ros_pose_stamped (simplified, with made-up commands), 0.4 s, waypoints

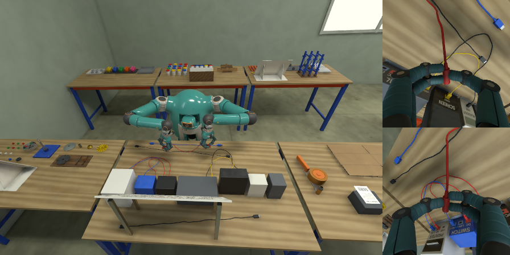R 382 -172 1023, -9 -23 -97, 55 80 -24, 5, tips 0 -12 128, 12 11 130, -12 10 130. L 374 151 1033, 4 3 -100, -53 85 0, 5, tips 0 12 128, 12 -12 130, -12 -10 130. Base. Camera 1312 119 1966, -78 -7 -63, -6 100 -4
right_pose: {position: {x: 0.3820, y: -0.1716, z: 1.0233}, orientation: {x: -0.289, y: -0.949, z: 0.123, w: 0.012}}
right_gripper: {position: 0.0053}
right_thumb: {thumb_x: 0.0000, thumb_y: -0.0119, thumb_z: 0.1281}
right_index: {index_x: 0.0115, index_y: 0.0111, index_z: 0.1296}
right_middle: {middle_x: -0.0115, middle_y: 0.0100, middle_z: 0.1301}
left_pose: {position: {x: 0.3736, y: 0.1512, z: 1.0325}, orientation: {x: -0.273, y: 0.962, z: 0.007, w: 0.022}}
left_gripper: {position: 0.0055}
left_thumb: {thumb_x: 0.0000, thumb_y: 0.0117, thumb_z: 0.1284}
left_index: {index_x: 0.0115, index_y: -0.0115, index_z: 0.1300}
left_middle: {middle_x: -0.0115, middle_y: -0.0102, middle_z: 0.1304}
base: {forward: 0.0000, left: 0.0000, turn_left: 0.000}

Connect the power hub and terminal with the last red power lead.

right_pose: {position: {x: 0.4514, y: -0.1293, z: 0.9657}, orientation: {x: -0.168, y: -0.976, z: 0.141, w: 0.000}}
right_gripper: {position: 0.0004}
right_thumb: {thumb_x: 0.0000, thumb_y: 0.0082, thumb_z: 0.1141}
right_index: {index_x: 0.0115, index_y: -0.0080, index_z: 0.1166}
right_middle: {middle_x: -0.0115, middle_y: -0.0080, middle_z: 0.1181}
left_pose: {position: {x: 0.4328, y: 0.1380, z: 0.9873}, orientation: {x: -0.153, y: 0.988, z: 0.002, w: 0.025}}
left_gripper: {position: 0.0004}
left_thumb: {thumb_x: 0.0000, thumb_y: -0.0053, thumb_z: 0.1164}
left_index: {index_x: 0.0115, index_y: 0.0045, index_z: 0.1200}
left_middle: {middle_x: -0.0115, middle_y: 0.0058, middle_z: 0.1204}
base: {forward: 0.0001, left: -0.0002, turn_left: 0.000}
